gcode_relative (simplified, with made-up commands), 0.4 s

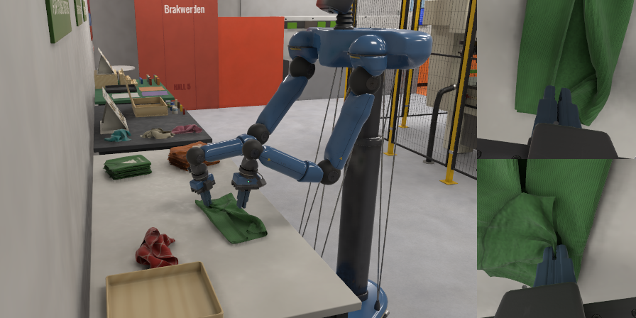R 582 -119 36, -23 -8 -97, 91 33 -24, 3. L 527 111 110, 14 -12 -98, -99 0 -14, 6. Base. Camera 1165 1528 800, -38 -87 -31, -91 40 0

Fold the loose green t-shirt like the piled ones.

T1 G91 G1 X0.0 Y0.0 Z0.0 A0.0 B0.0 C0.0 S0.0
T2 G91 G1 X-16.3 Y16.1 Z-10.4 A5.3 B0.7 C-15.2 S21.4
